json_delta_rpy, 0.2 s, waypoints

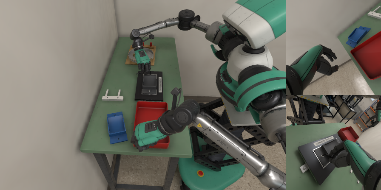R 497 -201 74, -2 3 -100, -48 87 4, 0, tips 16 38 124, 24 54 126, 7 52 125, -10 43 56, -22 41 51. L 464 332 168, 0 1 -100, -100 1 0, 21, tips 15 -29 124, 24 -65 125, 6 -64 125, -10 -40 66, -22 -39 60. Base. Camera 448 622 695, 6 -70 -71, -100 -7 -2

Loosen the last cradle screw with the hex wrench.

{"right": {"position": {"x": -8.8, "y": 9.8, "z": -0.4}, "rotation": {"roll": -0.4, "pitch": 0.3, "yaw": 23.5}, "thumb": {"thumb_x": 1.7, "thumb_y": 16.2, "thumb_z": -6.2}, "index": {"index_x": -2.6, "index_y": -7.6, "index_z": -3.0}, "middle": {"middle_x": -1.4, "middle_y": -7.9, "middle_z": -3.9}, "ring": {"ring_x": -0.1, "ring_y": 0.2, "ring_z": -0.2}, "little": {"little_x": 0.8, "little_y": 0.0, "little_z": 1.0}}, "left": {"position": {"x": -0.4, "y": 0.3, "z": 0.6}, "rotation": {"roll": -0.4, "pitch": -0.1, "yaw": 0.5}, "thumb": {"thumb_x": 0.1, "thumb_y": -0.1, "thumb_z": -0.4}, "index": {"index_x": 0.0, "index_y": 0.8, "index_z": 0.0}, "middle": {"middle_x": 0.0, "middle_y": -0.2, "middle_z": 0.0}, "ring": {"ring_x": 0.0, "ring_y": 0.0, "ring_z": -0.1}, "little": {"little_x": 0.1, "little_y": 0.0, "little_z": -0.1}}, "base": {"forward": 0.1, "left": 0.0, "turn_left": 0.0}}
